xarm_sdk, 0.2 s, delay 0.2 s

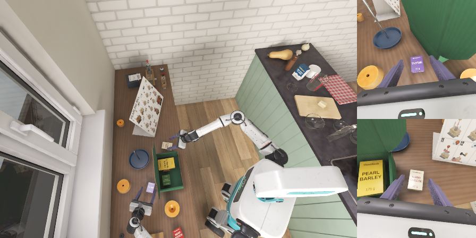R 674 -49 80, 57 29 -77, 45 -89 0, 74. L 594 306 81, 30 -69 -66, -92 -39 0, 82. Base. Camera 349 317 1306, 28 -41 -87, -82 -57 0
right.set_servo_cartesian([673.9, -48.7, 80.4, -179.9, -39.9, 26.9])
right.set_gripper_position(489)
left.set_servo_cartesian([594.3, 306.3, 81.1, -179.7, -49.0, -67.0])
left.set_gripper_position(543)
base.move(0.0, 0.0, 0.0)

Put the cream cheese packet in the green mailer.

right.set_servo_cartesian([693.7, -39.5, 30.3, -179.9, -39.9, 26.9])
right.set_gripper_position(350)
left.set_servo_cartesian([603.5, 286.6, 30.9, -179.9, -48.9, -66.5])
left.set_gripper_position(310)
